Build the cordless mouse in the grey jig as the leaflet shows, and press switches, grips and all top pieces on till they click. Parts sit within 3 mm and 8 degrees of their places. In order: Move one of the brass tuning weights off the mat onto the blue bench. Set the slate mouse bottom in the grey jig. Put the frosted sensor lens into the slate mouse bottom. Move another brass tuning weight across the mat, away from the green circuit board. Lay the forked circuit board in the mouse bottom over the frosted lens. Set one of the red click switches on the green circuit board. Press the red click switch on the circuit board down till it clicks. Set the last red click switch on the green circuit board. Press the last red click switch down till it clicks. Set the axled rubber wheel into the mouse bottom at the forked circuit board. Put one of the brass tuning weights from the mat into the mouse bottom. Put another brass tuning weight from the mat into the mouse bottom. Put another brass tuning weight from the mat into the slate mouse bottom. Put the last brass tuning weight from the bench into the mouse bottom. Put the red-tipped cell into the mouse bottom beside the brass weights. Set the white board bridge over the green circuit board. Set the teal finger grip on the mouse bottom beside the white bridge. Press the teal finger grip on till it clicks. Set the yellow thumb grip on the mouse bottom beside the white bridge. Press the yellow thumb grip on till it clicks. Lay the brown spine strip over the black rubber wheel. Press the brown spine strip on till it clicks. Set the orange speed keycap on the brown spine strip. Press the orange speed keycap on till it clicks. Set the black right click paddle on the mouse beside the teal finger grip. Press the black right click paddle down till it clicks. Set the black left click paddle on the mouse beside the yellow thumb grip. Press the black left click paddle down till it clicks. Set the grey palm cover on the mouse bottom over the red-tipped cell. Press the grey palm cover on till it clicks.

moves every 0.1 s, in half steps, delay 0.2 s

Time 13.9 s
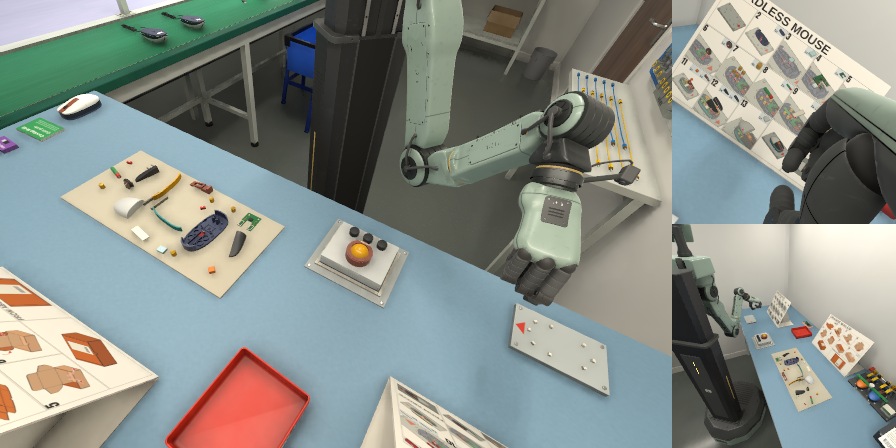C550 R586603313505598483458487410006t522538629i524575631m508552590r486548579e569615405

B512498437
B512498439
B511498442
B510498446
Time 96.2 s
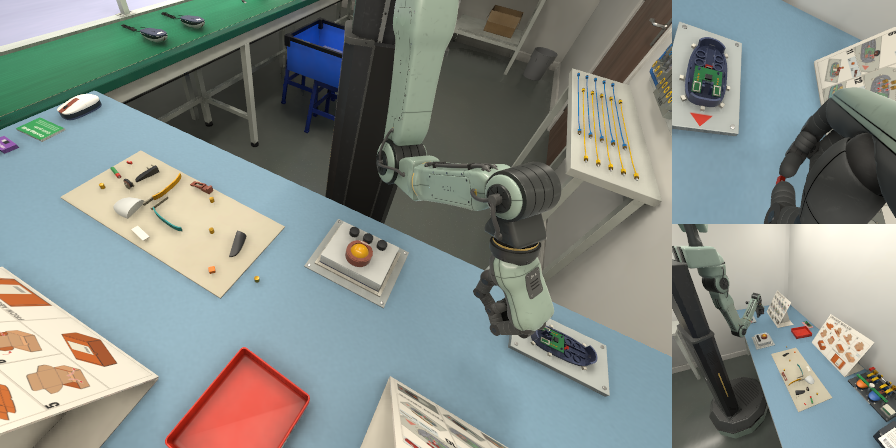C550 R589626312491599514555516418000t522542629i525568631m508553578r486551569e552609397

R614538484502466499500
R604548487502468499500
R572550493499478498500
R537546496499490498500
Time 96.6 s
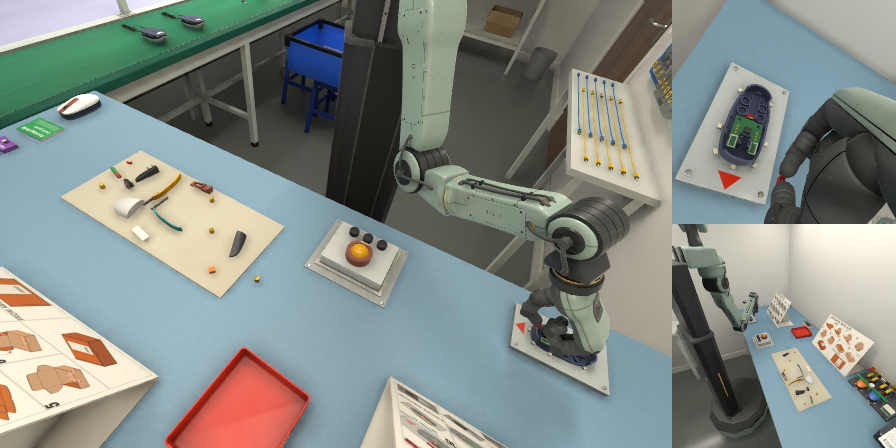C550 R611631309487598513573518434000t522542629i525568631m508553578r486551569e561605387

R513528499499496498500
hold
hold
hold
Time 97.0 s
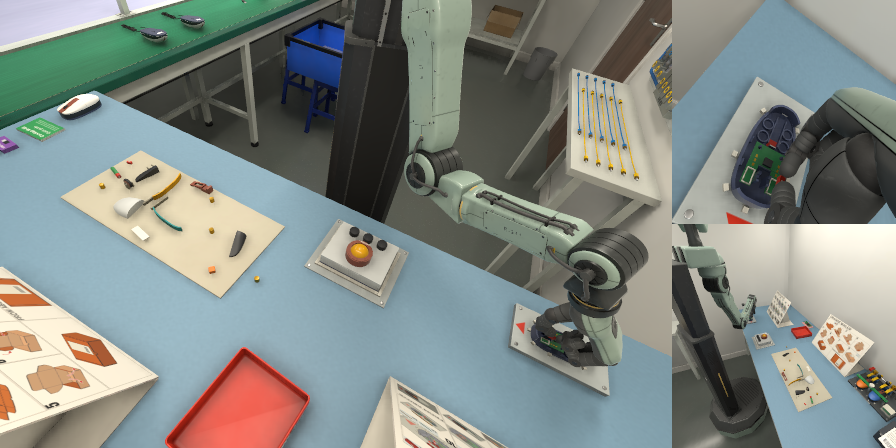C550 R624641308485598512581519445000t522542629i525568631m508553578r486551569e565603385

R499508498499500498500
R499514496497500499500
R499512498
R500508500
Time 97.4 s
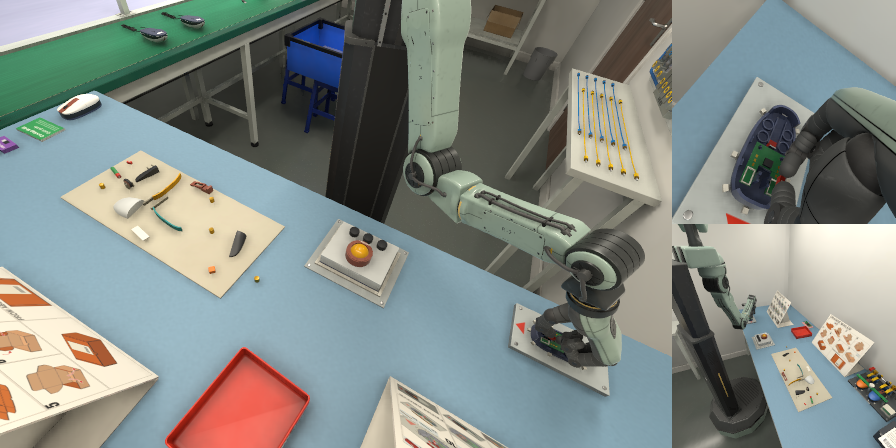C550 R624642307486598511582518445000t522542629i525568631m508553578r486551569e565604386

R500508500
R498506501
R498504501
R500502500
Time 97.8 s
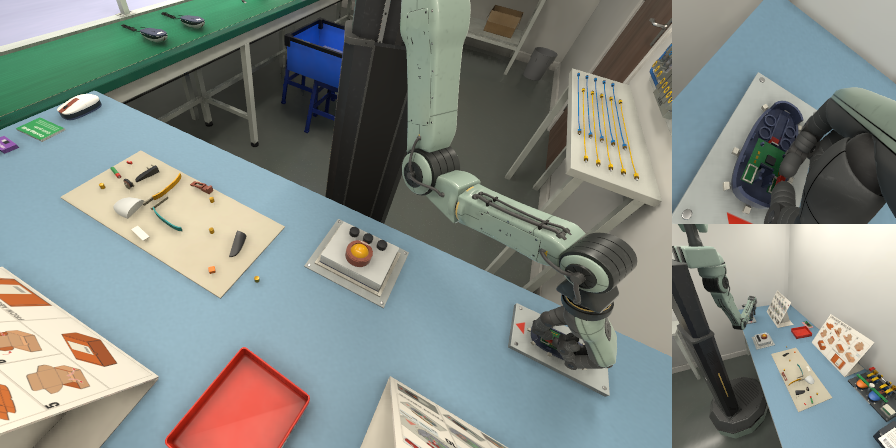C550 R624644307486598511582518445000t522542629i525568631m508553578r486551569e564604386

hold
hold
Ri500498499m500500501r500500501
Rt500502499i500499499
